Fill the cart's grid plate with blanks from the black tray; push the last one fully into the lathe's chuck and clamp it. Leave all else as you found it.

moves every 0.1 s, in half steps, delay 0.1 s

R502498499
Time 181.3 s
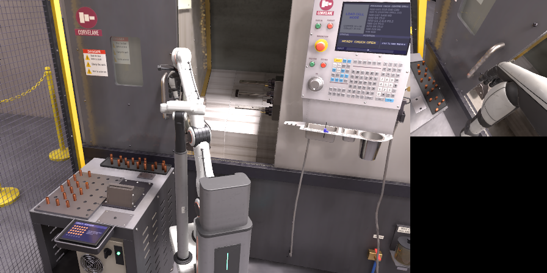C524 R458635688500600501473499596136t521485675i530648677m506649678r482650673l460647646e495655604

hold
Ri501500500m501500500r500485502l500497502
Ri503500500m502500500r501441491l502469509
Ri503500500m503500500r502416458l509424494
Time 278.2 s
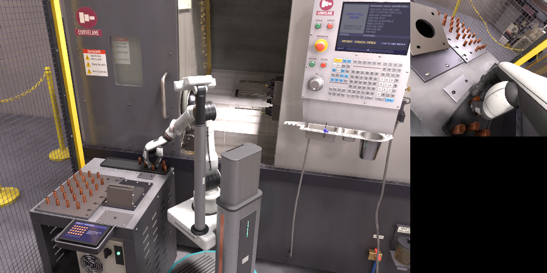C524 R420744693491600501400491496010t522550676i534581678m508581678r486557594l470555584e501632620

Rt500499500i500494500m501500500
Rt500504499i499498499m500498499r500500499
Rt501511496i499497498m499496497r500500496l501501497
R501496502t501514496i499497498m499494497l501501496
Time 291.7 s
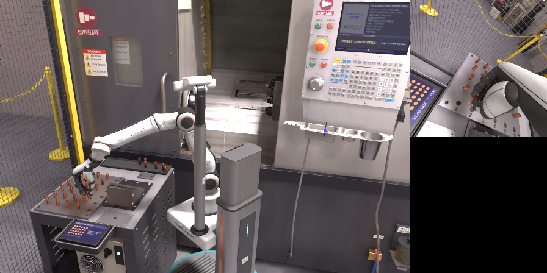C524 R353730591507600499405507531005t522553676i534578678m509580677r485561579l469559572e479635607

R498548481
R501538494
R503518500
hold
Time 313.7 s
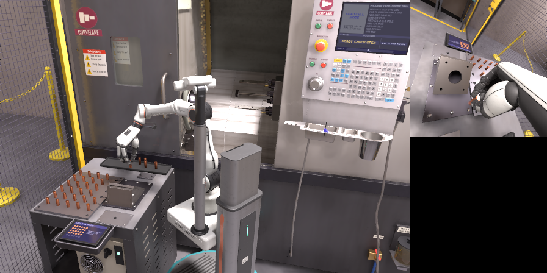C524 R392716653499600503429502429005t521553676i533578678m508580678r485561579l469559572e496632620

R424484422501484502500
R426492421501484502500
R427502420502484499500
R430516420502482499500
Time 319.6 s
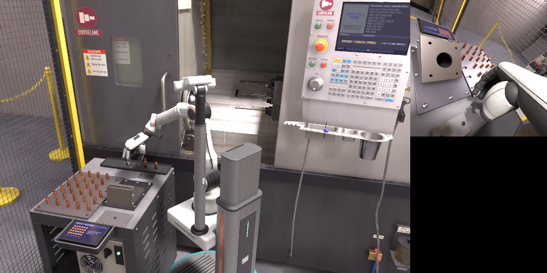C524 R398732673490599496411489455017t521547676i533586678m508586678r486557594l470555584e495633624

R573500580500526497500
R572500579503526498500
R572498579503526498500
R563500568502524496500
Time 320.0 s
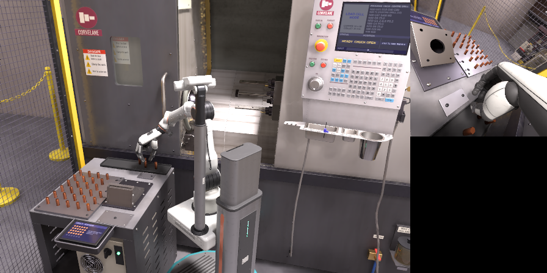C524 R414732691489599498404489474017t521547676i533586678m508586678r486557594l470555584e499632623

R553500558502520496500
R537504540503512498500
R524506525502508499500
R510504510
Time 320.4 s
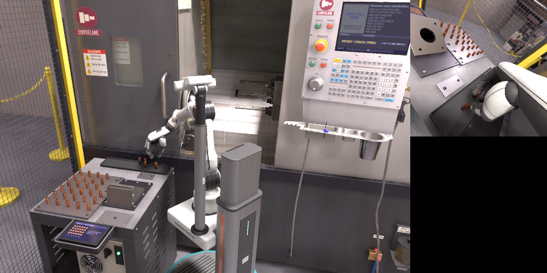C524 R424732702490599500401490487017t521547676i533586678m508586678r486557594l470555584e501632624

R501500502
hold
R502500499502500499500
hold
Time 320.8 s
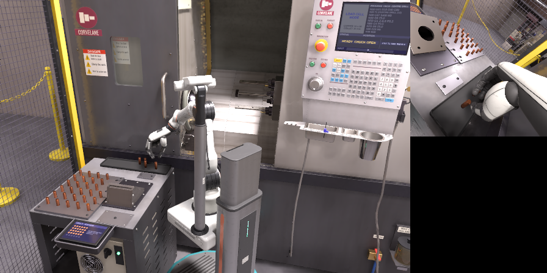C524 R425733703490600500401490488017t521547676i533586678m508586678r486557594l470555584e501632625

R500500497
R499510496
R501524494
R500536493
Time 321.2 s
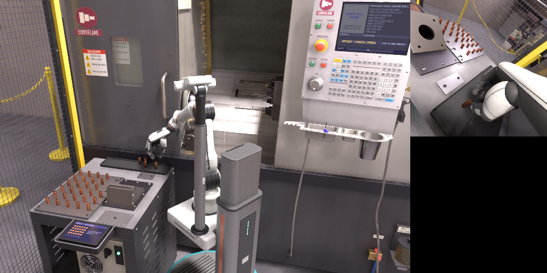C524 R425734702491600500401491488017t521547676i533586678m508586678r486557594l470555584e501632625

R500538493
R501536494
R502528499t500501500i500497500m500497500
R502518499t500504500i500495500m500495500
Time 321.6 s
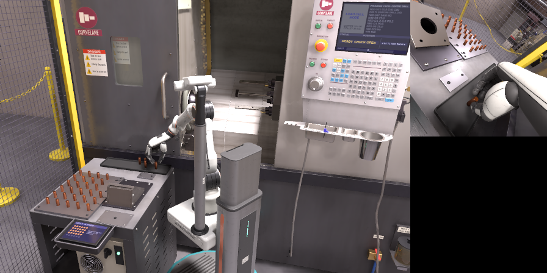C524 R424742701491600500401491488017t521547676i533586678m508586678r486557594l470555584e499633627

R502508499i500495500
R503500500502498499500t500503500i500495500m501495500
Rt500503500i500495500m501495500
Rt500499500i500499500m500500499
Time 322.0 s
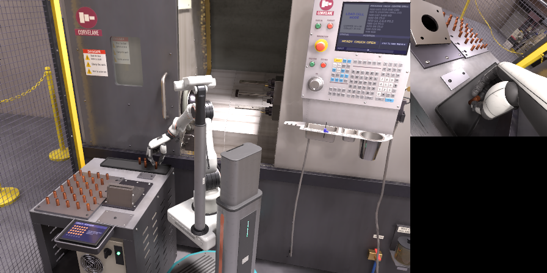C524 R424744701491600501401491487009t521550676i534580678m509580678r486557594l470555584e499633628

Rt501506498i499498498m499499498r500500499l500500499
Rt501512496i499496498m499496497r500500496l501500496
R500496500t502515496i499494498m500494498
R502482499t501508498i499496499m500496499r500500496l501501496
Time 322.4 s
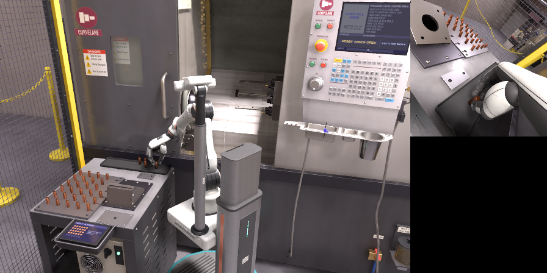C524 R424744701491600501401492487006t521552676i534580678m509579677r486557591l470555582e499633628

R500464497i499495498r500500496l501501496
R496444495r500501496
R492432489500498500500t501508497r500501496l500501497
R478438474502492499500t501510497i499494498m500496498r500501496l500501497
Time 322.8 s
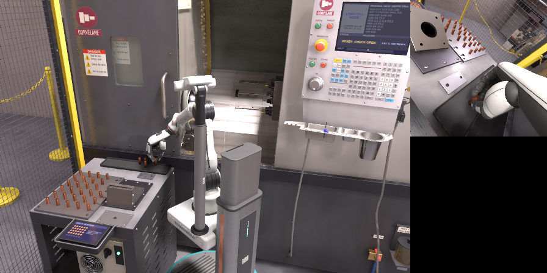C524 R424735701491600501401491487006t522553676i534580678m509579677r486557586l470556577e500632625

R464456455500486497500t501511497i498494498m500495498r500501496l500501497
R445476436501480494500t501512497i498493498r500501496l500501497
R436492425501476494500t501512496m500494498
R433500420502474496500r499502498l500501498
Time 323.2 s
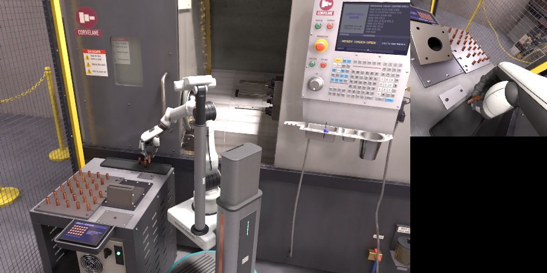C524 R414727690494600502403495475005t522553676i534580678m509579677r486558581l469558573e501632620

R429500418502474496500
R429500418500474497500
R429500416500474497500r500502499l500501500
R430502417500474497500
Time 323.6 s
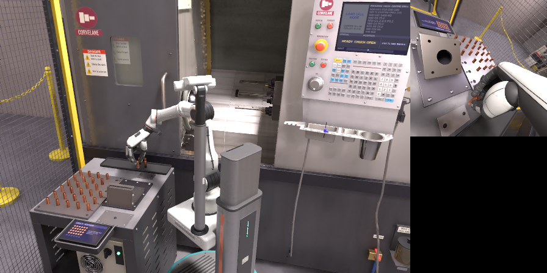C524 R399728672498600503410500456005t522553676i534580678m509579678r486560580l469559572e498632620

R430500417502474499500
R429500418500474497500
R430500420500474497500
R432502419500474497500
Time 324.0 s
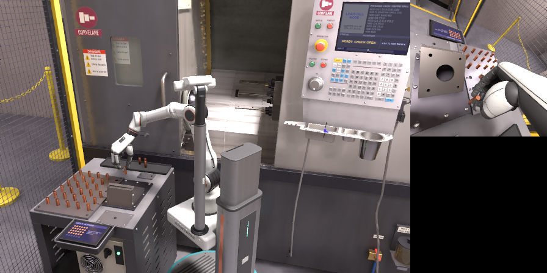C524 R383728654502600505421505439005t522553676i534580678m509579678r486561579l469560572e491633622

R432500419500476497500
R434504422502476499500
R440510430500478500500
R455528446500484500500
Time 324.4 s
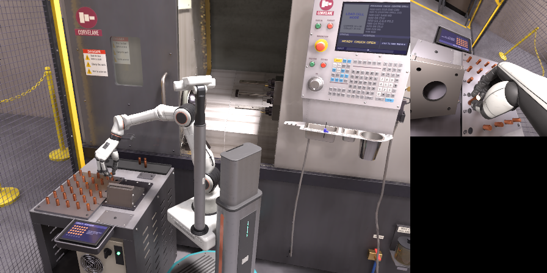C524 R369729636504600507434508426005t522553676i534580678m509579678r486561579l469560572e479636623

R473544468500490500500
R489546486498494501500
R498538497
R503522500
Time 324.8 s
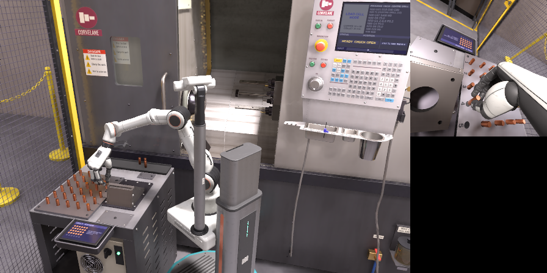C524 R363738630505600508439510421005t522553676i534580678m509579678r486561579l469560572e470640624

hold
hold
hold
R502502503
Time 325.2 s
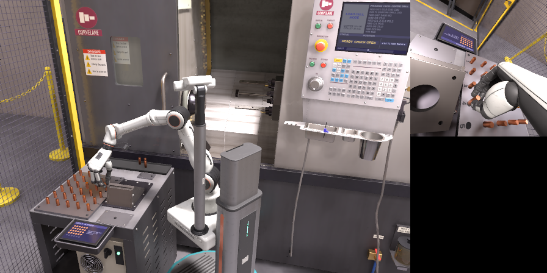C524 R363740630505600508439509421005t522553676i534580678m509579678r486561579l469560572e469640624

R501506504500500503500
R501508502
R500506500
R500506500
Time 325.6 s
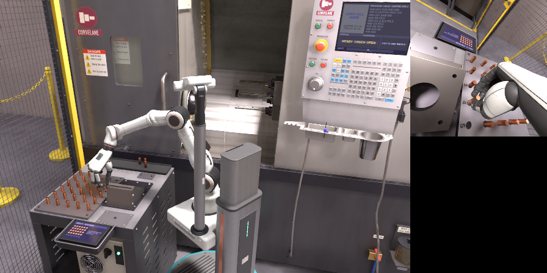C524 R362742630504600508439508421005t522553676i534580678m509579678r486561579l469560572e469640624

R502504499
R506504501494500505500
R508506507487500510500
R511510512482500513500
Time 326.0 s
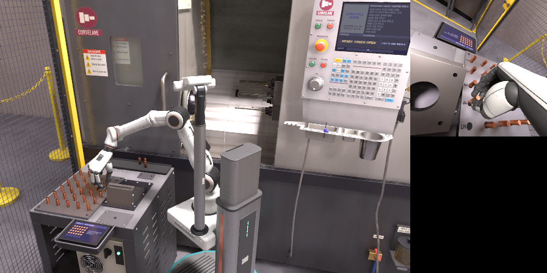C524 R362743631501600505439505421005t522553676i534580678m509579678r486561579l469560572e468641625

R511510512481500514500
R509506508487500510500
hold
hold
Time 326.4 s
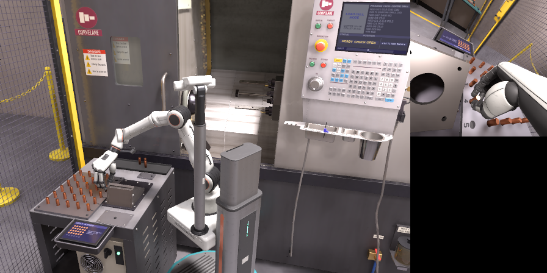C524 R363745632493600494439491421005t522553676i534579678m509579678r486561579l469560572e470641628

hold
R503500500t500509497i499494498m499496498
Rt500503499i500498499m500499499
Rt500499500i500501500m500501500
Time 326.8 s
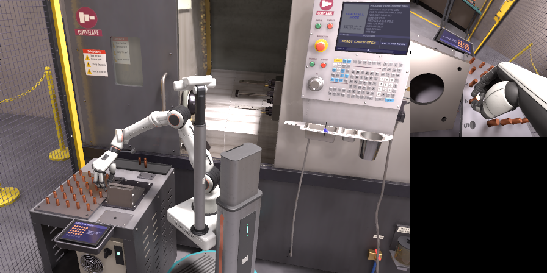C524 R363745632494600494439491421005t521553676i534579678m509579677r486561579l469560572e469641628

R503498500t500499500i500502500m501502500
R503484500t500498500i499502500m500502500
R503466500t500498500i500502500m500503500
R506446505500502500500t500497500i500503500m500504500
